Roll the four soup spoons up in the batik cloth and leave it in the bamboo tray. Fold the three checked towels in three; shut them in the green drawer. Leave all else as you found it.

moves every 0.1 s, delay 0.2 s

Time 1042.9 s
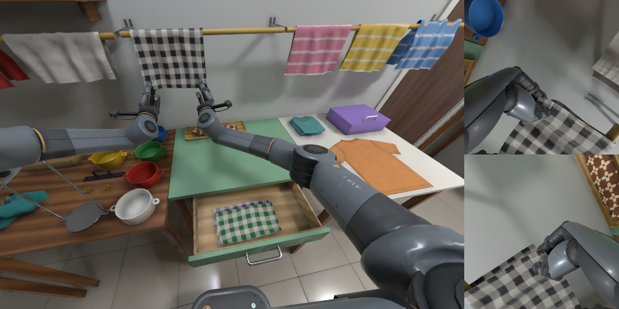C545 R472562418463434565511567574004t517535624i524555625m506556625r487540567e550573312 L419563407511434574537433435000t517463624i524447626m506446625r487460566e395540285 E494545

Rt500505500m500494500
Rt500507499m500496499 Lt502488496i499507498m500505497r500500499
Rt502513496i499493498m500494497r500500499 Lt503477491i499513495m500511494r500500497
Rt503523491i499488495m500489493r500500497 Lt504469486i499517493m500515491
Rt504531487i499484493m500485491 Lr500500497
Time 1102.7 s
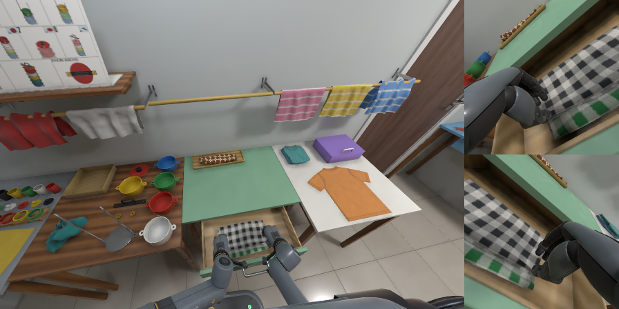C545 R545720316498599510481490598018t517529623i525564624m506564625r487540567e563623218 L490720306498599510519511402018t517471624i525435624m506436624r487460567e435625237 E494545

R501477501t500497500i500503500m500503500 L499478501t500503500i500498500m500497500
R501477503 L498478502i500498500e488498498
R501478504t500497500i500503500m500503500 L497478503t500503500i500497500m500497500
R502478505m500502500 L496478504t500502500
R503478506t500498500i500502500m500502500 L495479504t500502500i500498500m500498500
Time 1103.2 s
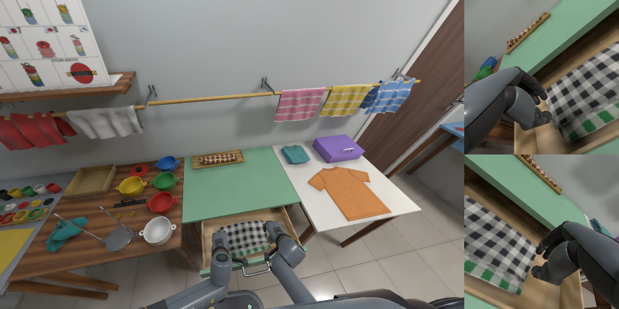C545 R546708317498599510482490598024t517527623i525567624m506567624r487540567e571621214 L489708307498599511518511402024t517473623i525433624m506433624r487460567e428624233 E494545

R503480506 L495480504t500502500
R503483506t500498500i500501500m500501500 L495483504i500499500m500499500
R502487505i500501500m500501500 L496487504i500499500
R501491503e509497503 L497492503
R500496502e507498502 L499496501
